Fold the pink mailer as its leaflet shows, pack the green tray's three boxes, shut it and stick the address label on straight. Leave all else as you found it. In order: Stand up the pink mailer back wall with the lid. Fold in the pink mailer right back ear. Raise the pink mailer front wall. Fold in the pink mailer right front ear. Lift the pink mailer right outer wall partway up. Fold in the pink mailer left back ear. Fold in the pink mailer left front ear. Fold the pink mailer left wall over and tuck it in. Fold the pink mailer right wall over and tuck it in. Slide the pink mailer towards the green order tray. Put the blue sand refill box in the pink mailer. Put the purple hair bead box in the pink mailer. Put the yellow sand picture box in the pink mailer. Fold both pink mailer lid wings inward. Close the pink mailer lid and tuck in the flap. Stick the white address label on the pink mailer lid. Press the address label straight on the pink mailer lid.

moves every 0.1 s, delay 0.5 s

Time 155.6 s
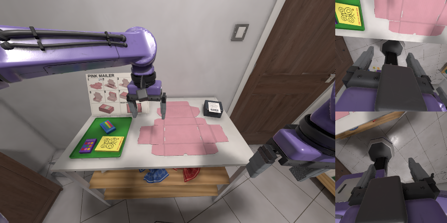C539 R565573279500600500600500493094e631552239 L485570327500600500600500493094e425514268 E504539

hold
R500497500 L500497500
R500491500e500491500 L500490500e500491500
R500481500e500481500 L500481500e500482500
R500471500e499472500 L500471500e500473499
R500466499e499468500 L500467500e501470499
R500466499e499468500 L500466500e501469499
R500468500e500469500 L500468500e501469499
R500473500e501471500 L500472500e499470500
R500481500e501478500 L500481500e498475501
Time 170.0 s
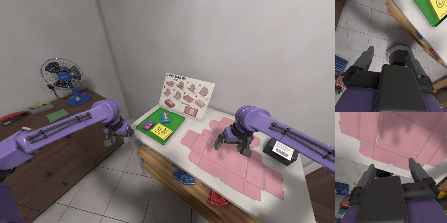C539 R572619324500600510600500493094e630577260 L447618334501599510600500493094e380575278 E504539

B500500460
R499499501 L499500499 B500500467
B500500475
B500500482
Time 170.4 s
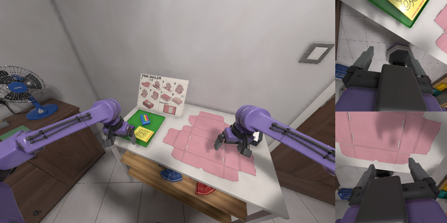C539 R572619324500600510600500493094e630577257 L447618334501599510600500493094e381575280 E504539

R499500501 L498500500 B500500490
hold
R499500500
hold
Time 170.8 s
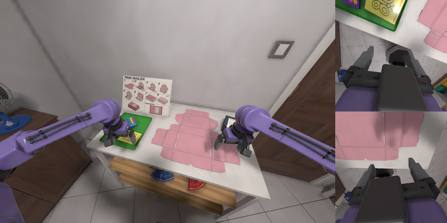C539 R572619325500600510600500493094e630577259 L447618334501599510600500493094e381575279 E504539

hold
hold
E499502
E495516
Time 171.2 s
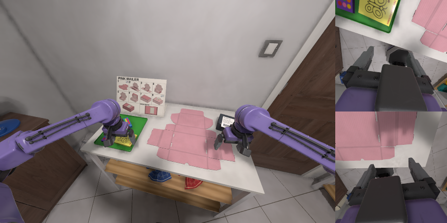C539 R571619325500600510600500493094e629577260 L447618333501599510600500493094e380575278 E504539

E488536
E482552
E483549
hold
hold
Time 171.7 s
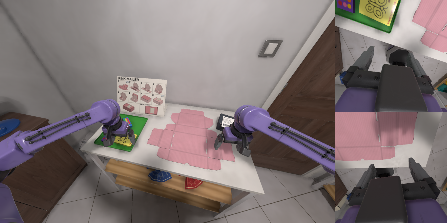C539 R571619325500600510600500493094e629577260 L446618333501599510600500493094e380575277 E504540

hold
hold
hold
hold
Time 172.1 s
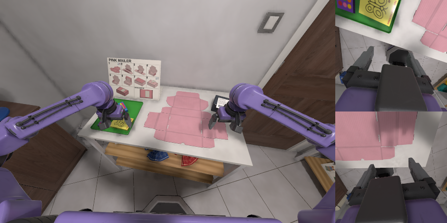C550 R565615331500600510600500499094e627573270 L440615332500599510600500499094e377571272 E501550

hold
R510510527507502500474 L511507523505501500483
R520520553515505499460 L522513546509503499466
R530529577521507498460e496518505 L532519566513504499500e527513540
R535533587524507498460e494521508 L536522576515505499483e532517543
R536534590526507498461e493522510 L538523578517505499500e535520540
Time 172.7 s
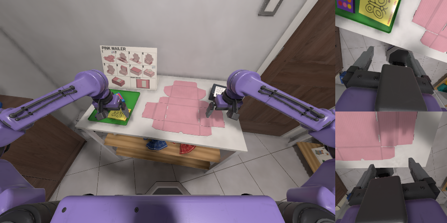C552 R564614332500600510600500500094e627572272 L439614332500599510600500500094e377571271 E500552

R535534588526507498475e491522512 L538522578518505498483e538520538
R531542578524507498500e489523512 L538522577518505498500e540521536
R526549565520505498500e488524512 L538522577518505498484e542521533
R518541543514503498500 L538522578518505499500e546520531
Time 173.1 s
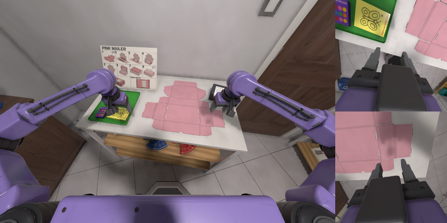C552 R569620347501597523600500496039e626574273 L445617345501598518600500498046e381572278 E500552

R511526523 L537523576518505499490e548520528
L533532566516504499500e546521523
L526540553513504499500e541525516
R500501501 L517535535e529521509
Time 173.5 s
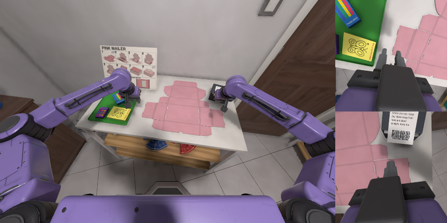C552 R579631373506589545599500488000e623581277 L456624368504594534600499492012e392578290 E500552

L509523519506502500500e515513504
hold
hold
hold
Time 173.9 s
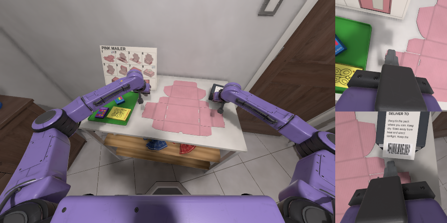C552 R583640381508584553599500486000e621585279 L467632390506587548599500488000e406584299 E500552

hold
R503507499 L503508500
R506515497 L506515499
R509522496500501500500 L509522497
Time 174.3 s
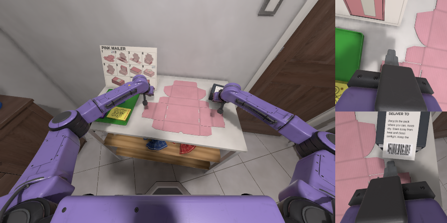C552 R583640381508584553599500486000e621586279 L470640397508584553599500486000e414588302 E500552

R510525495 L509525496
R508526494 L508526495
R505524491 L506525492
R501518481 L502518483e491510493
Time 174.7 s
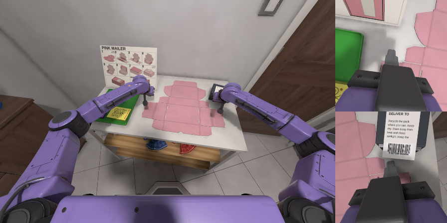C552 R583640381508584554599500486000e621586279 L470640397508584554599500486000e414588302 E500552

R498511469 L498510472500501499500e479508489
R495504460501501500500 L495504463e471505486
R494502454 L494504456499501500500e468502484
R493502452500501500500 L493504454e468500483
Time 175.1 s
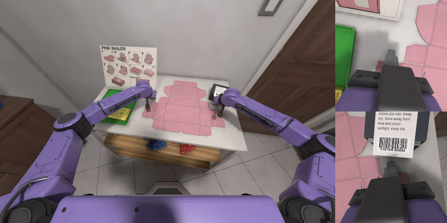C552 R586649379508584554599500485000e622587277 L473649396507584554599501486000e416591302 E500552

R493502452 L493504455e471501483
R493502453 L494504454498501500500e472501482
R493502452499501500500 L493504454
R493502451 L493504453
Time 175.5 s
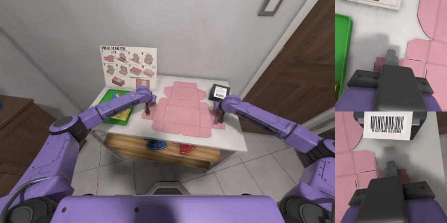C552 R585651369509583555599500485000e626587271 L473651387509583555599500485000e409593298 E500552

R493502452 L493504454498501501500
R493502455 L494504458
R494502461498501501500 L495504463
R496502469 L496504470498501500500e486502487
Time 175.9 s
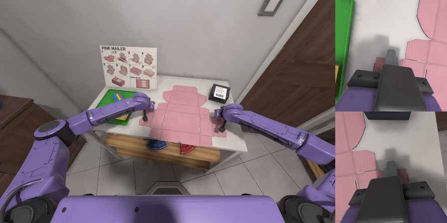C552 R584651357509583555599500484000e629585265 L471651376509583555599500484000e402593294 E500552

R496502476 L496504476
R498502484 L497504484
hold
hold
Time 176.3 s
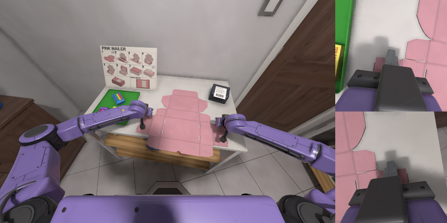C552 R582651344509583555599500483000e633583257 L469651363509583555599500483000e395592289 E500552

hold
hold
R503487508494509506500 L500490505
R505473518489519514500 L504478509498500501517
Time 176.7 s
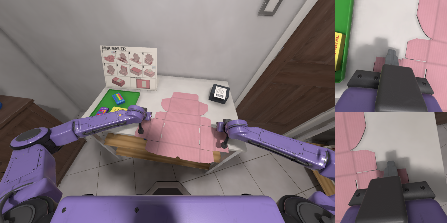C552 R581651337509583555598500483000e634581252 L469651357510583555598500483000e391593286 E500552

R507467524483531523500 L517475495497500501500
R507472523479539530500e494500523 L532480472496500501534e514495514
R506481518477545534500 L545489449495500501500e518501515
R505486515476547536500 L550494438495500501517e524503518
R503488515475548536500 L552496433495500501500e530503521
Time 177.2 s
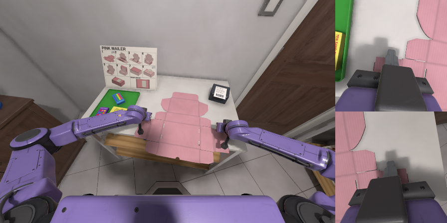C552 R581651336509584553598501481000e634581252 L469651357510583554598500483000e391593286 E500552

R502488516475548537500 L552497432495500501517e536504523
R501489518475546538500 L552497432495500501500e542502525
R501490519475544541500 L552497433495500501517e549503525
R498493521477539546500 L553497432495500501500e556501525
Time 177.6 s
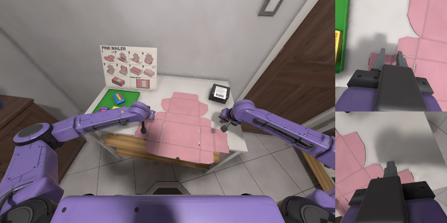C552 R584642343501594534582519446000e633580258 L476644352509585551598500483034e394590290 E500552

R496497524480534550500 L551500434495500501509e560499523
R492503527487524556500 L545513442495501501500e556506516
R491508530495515559500 L535527454496501501500e546515508
R490512529502508559500 L522531470e530518501
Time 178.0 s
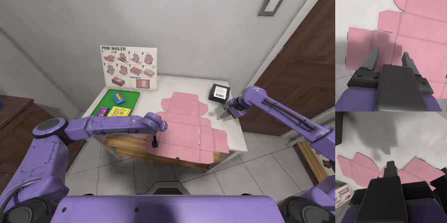C552 R585639348476596514535522409000e631580263 L492643331509588547599500483068e404591296 E500552

R491514528507504557500 L512526484e516516498
R493513522508503546500 L505518494499500500500
R495510513507502530500 L501513499
R498505505 L500511500
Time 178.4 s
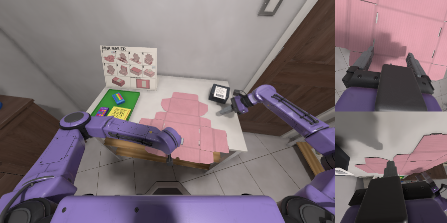C552 R583638355436576509491505401000e628584267 L508643312508590543599500483094e421592304 E500552

L500510501
R490500501
R472500505 L500505501
R456501508e499505499
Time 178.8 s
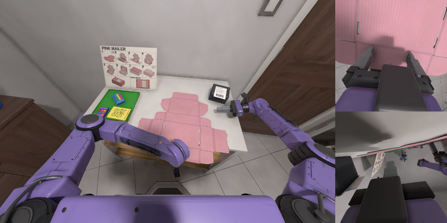C552 R580641363405527515484498401000e618598277 L513651304507591540598500483094e428596304 E500552

R445500510e497505500
R442500510e494507502
R441499510
R450500508 L500491500
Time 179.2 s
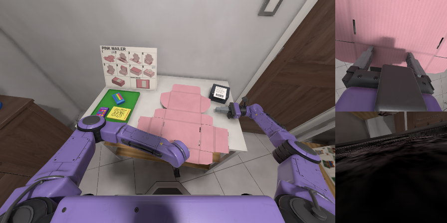C552 R580643365403514518482500402000e614603280 L513655305507591540598501483094e429598304 E500552

R466500506 L500476501e499489504
L502465509504501499500e499485505
L505465524512502497500e497486504
L508474539520503495500e495491502
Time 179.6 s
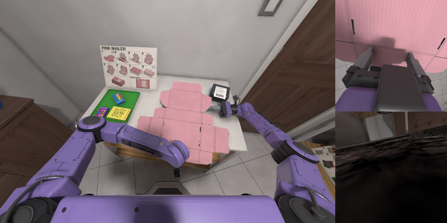C552 R565643367402514517483500402000e613604280 L513655305507591540598500483094e429598303 E500552

L509484551526504494500e494497500
L509495554529504494500e494504498
L508505549531504493500
L507514536527504494500
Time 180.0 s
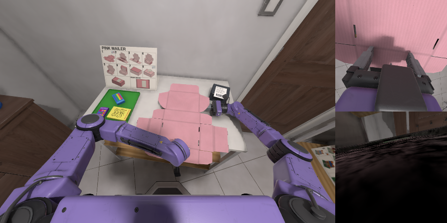C552 R553643369403514517483500402000e611605281 L514650305507591541598500482094e429595304 E500552

L504519521519503496500
L502520509
L500519503
L500518502
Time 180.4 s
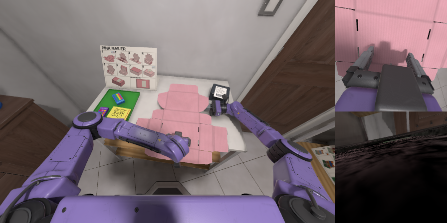C552 R552643370403514517482500402000e611605282 L516643318513579560598500479094e427593305 E500552

hold
hold
hold
hold
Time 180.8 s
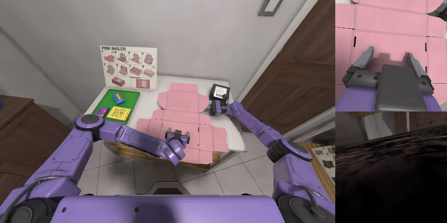C552 R552643370403514517482500402000e611605282 L518648327518562576597501476094e428596304 E500552

R492493496500494500500
R485487490500489500500
R482480480500485500500
R485478472500485500500
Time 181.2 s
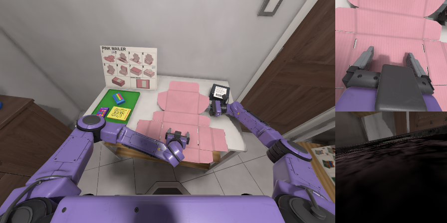C552 R552643370403514517482500402000e611605282 L518649328520560578597500476094e428597304 E500552

R490476466499485500500
R493476462499486500500
R494477461500489500500
R494479459e525490474
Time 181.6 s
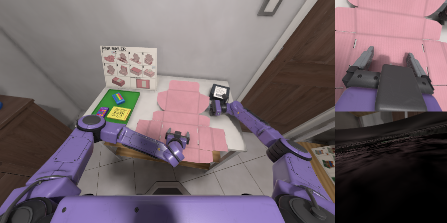C552 R551641369402514514486500401000e610605283 L518649328520559578597500476094e428597304 E500552

R494483458
R494487457
R495492459
R495497461
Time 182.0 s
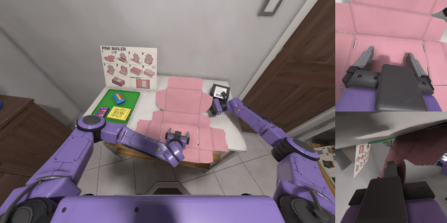C552 R547634360401514498502500400000e614601282 L518649328520559578597500476094e428597304 E500552

R495503464
R496506466
R496510468
R497511472
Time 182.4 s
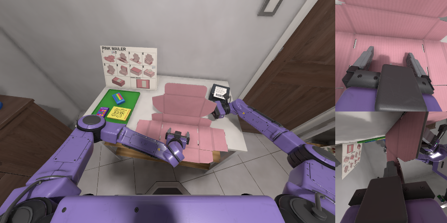C552 R545628347401514493507501400000e622598273 L518649328520559578597500476094e428597304 E500552

R498510480
R499505491
R501498508e497505504
R503491525
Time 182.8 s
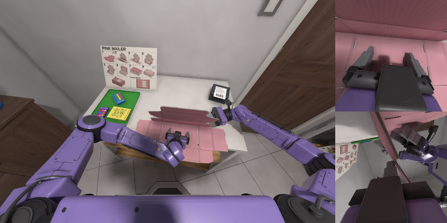C552 R544628335401514493507501400000e627594265 L518649328520559578597500476094e428597304 E500552

R505489539
R506493550
R508508558
R508524563499501500500e462524547
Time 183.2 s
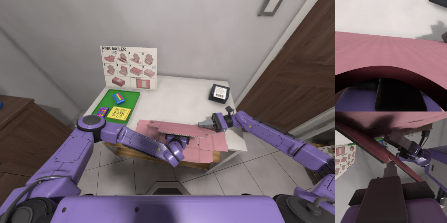C552 R543631328401514493507501400000e629593261 L518649328520559578597500476094e428597304 E500552

R507533558499504500500
R505533547499507500500
R503523530500507500500
R502513517
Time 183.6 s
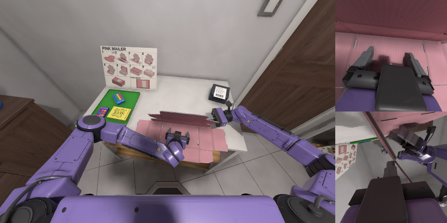C552 R544628337401514492508501400000e626595266 L518649328520559578597500476094e428597304 E500552

R501506508
R501503504500502499500
hold
hold
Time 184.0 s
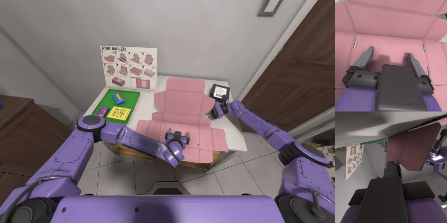C552 R547635354401513494506500400000e616602279 L518649328520559578597500476094e428597304 E500552

hold
R518503499508497498500 L498512501491497502500
R533504497517494495500 L498513501485495504500
R538507495529490490500 L499513502479495505500e503500501
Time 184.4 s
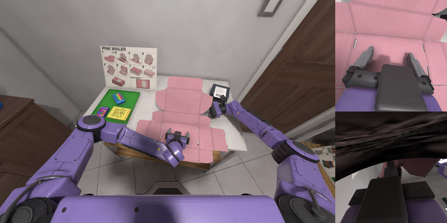C552 R547638358401514498502500400000e614603281 L518649328520559578597500476094e428597304 E500552

R531509494538487487500 L500514501477497505500
R521511494544485484500e509494493 L499514501476499505500
R515511494548483483500e511494489 L499514501476500505500
R511511494549483483500e513494486 L499514501476500505500
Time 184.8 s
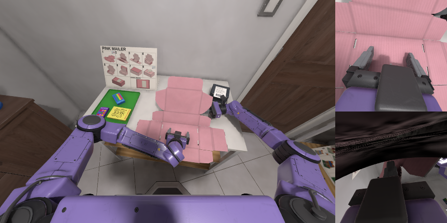C552 R548639358401514499501501400000e614603280 L518649328519560578597500476094e428597304 E500552

R510511495549483483500e514494484 L499514501476500505500
R508510496549483483500e515495481 L499514501477500505500
R507511497549483482500 L499514500477500505500
R504512497548483483500 L499514500478500505500
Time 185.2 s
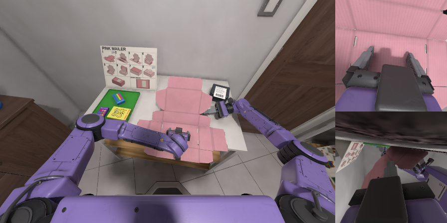C552 R558641355405529495517540410000e617600278 L518650329513577563598500480094e429595305 E500552

R502512497544484484500 L499514500478500505500e511502501
R503505492532488488500 L499514500478500505500e512505500
R506497484518493492500 L498514500478500505500
R505487475507497493500 L498514500478500505500
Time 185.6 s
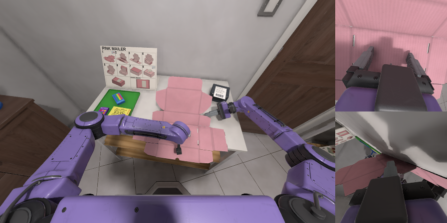C552 R561644354411546497538571440000e620599274 L518650329510588546598500480094e429593306 E500552

R500482468501499492500 L499514500480500504500
R490480466499500491500 L499513500485500503500
R480480468499500491500
R471482474499500492500
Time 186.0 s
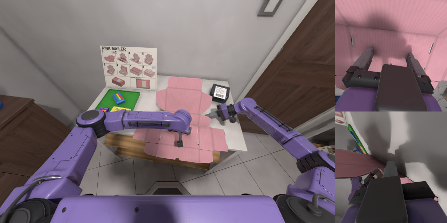C552 R562647352420559508557580485000e625597268 L518651330505597525598500480094e432592306 E500552

R466486481e501497498
R465490489499499497500
R467495496499500499500
R471498501
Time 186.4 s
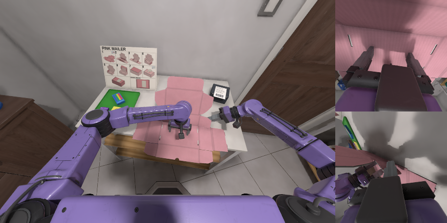C552 R562642342426566511565575491000e631589259 L518652330500600501598500479094e437591307 E500552

R474501505
R477503507
R481504508
R488504507
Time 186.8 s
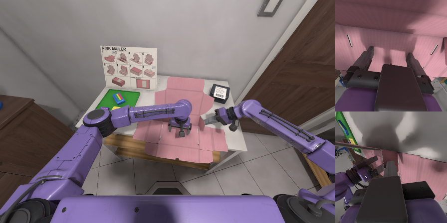C552 R554637337430570510570571491000e632588258 L518652330500600500598500479094e438591307 E500552

R495502505
R505500500
R514498496
R522498494
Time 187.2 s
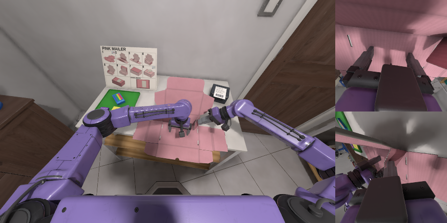C552 R545637337430571510570571491000e630590262 L518652330500600500598500479094e438591307 E500552

R529500496
R536504501
R543506506500500501500e506493486 L499510500
R549496505e507490483 L499503500
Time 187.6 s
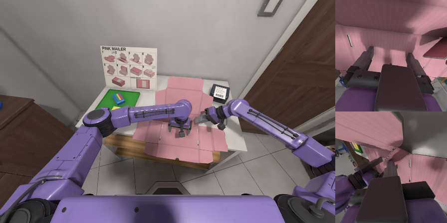C552 R543637338430571510570571491000e629591264 L518652330500600500598500479094e438591307 E500552

R551484501 L499496500
R539481499499499501500 L499494500
hold
R509493498
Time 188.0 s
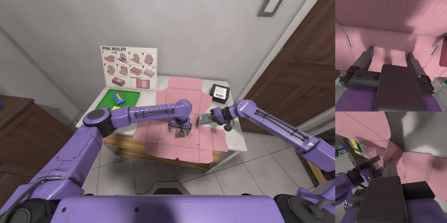C552 R550637336430571510570571491000e631588259 L518652330500600500598500479094e438591307 E500552

R502497499500500500500
L499500500
hold
hold
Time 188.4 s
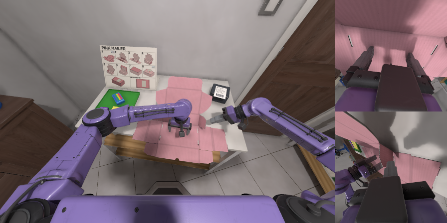C552 R565634336429570510569572491000e633584253 L518651329500600500598500480094e437590306 E500552

hold
R501501500 L500500502e501503499 B499500499
R501501499 L499500504500499500500e501504499 B497500497
R503501498 L498500506 B494500495
